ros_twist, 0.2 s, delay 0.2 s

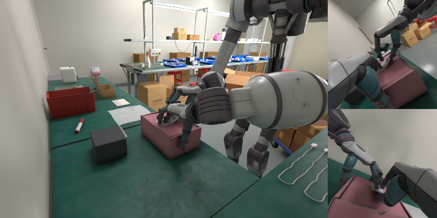R 660 2 118, 60 3 -80, 80 -13 59, 7, tips 21 37 153, 24 75 155, 8 54 92. L 710 80 83, 7 -34 -94, -5 94 -35, 118, tips 21 11 153, 30 -127 154, 6 -129 154. Camera 1019 537 402, -47 -80 -38, -87 50 1

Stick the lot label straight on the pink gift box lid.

right_twist: {linear: {x: -0.058, y: -0.002, z: 0.002}, angular: {x: -0.04, y: 0.30, z: 0.00}}
right_gripper: {position: 0.005}
right_thumb: {thumb_x: 0.000, thumb_y: 0.000, thumb_z: 0.000}
right_index: {index_x: 0.000, index_y: 0.000, index_z: 0.000}
right_middle: {middle_x: 0.000, middle_y: 0.000, middle_z: 0.000}
left_twist: {linear: {x: 0.000, y: 0.000, z: 0.000}, angular: {x: 0.00, y: 0.00, z: 0.00}}
left_gripper: {position: 0.104}
left_thumb: {thumb_x: 0.000, thumb_y: 0.000, thumb_z: 0.000}
left_index: {index_x: 0.005, index_y: 0.006, index_z: 0.001}
left_middle: {middle_x: 0.000, middle_y: 0.000, middle_z: 0.000}
